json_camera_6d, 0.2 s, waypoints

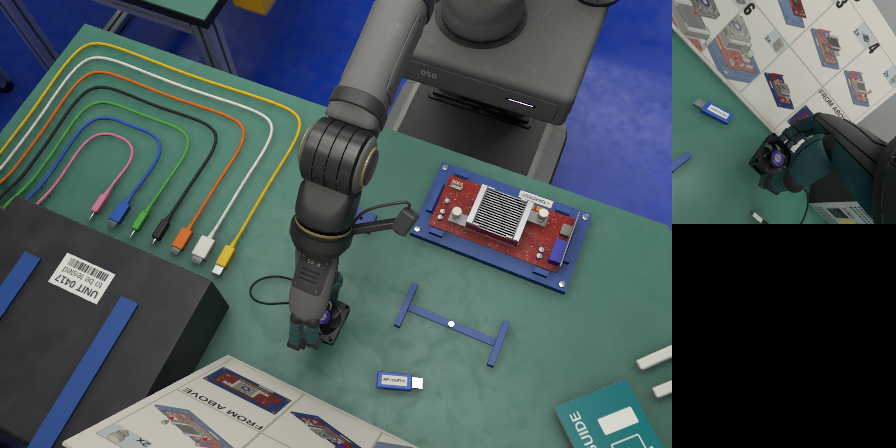R -17 108 768, 8 43 90, -43 83 -36, 45, tips 13 9 105, 20 67 105, 5 66 105. Base. Camera 801, -8 -43 -90
{"arm": {"position": [-0.017, 0.108, 0.768], "rotation": [0.901, 0.356, -0.247, -0.427, 0.829, -0.360], "gripper": 0.045, "thumb": [0.013, 0.009, 0.105], "index": [0.020, 0.067, 0.105], "middle": [0.005, 0.066, 0.105]}, "base": [0.000, 0.000, 0.000]}

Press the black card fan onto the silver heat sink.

{"arm": {"position": [0.035, 0.075, 0.776], "rotation": [0.901, 0.357, -0.246, -0.427, 0.833, -0.352], "gripper": 0.030, "thumb": [0.014, 0.028, 0.102], "index": [0.019, 0.057, 0.104], "middle": [0.005, 0.056, 0.103]}, "base": [0.000, 0.000, 0.000]}
